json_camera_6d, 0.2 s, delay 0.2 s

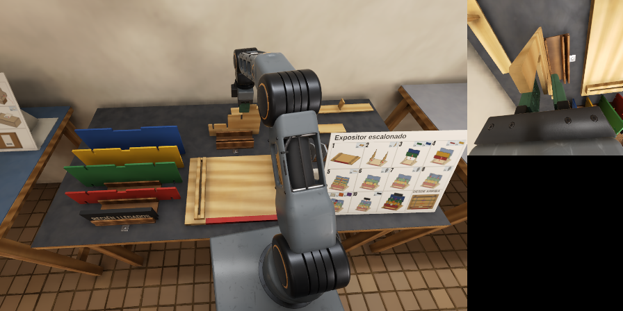R 40 -190 814, 0 58 81, 5 81 -58, 24. Base. Camera 720, 0 -58 -81
{"arm": {"position": [0.040, -0.190, 0.814], "rotation": [0.999, -0.044, 0.026, 0.051, 0.810, -0.584], "gripper": 0.024}, "base": [0.000, 0.000, 0.000]}

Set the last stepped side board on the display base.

{"arm": {"position": [0.040, -0.178, 0.831], "rotation": [0.999, -0.043, 0.026, 0.051, 0.811, -0.583], "gripper": 0.024}, "base": [0.000, 0.000, 0.000]}
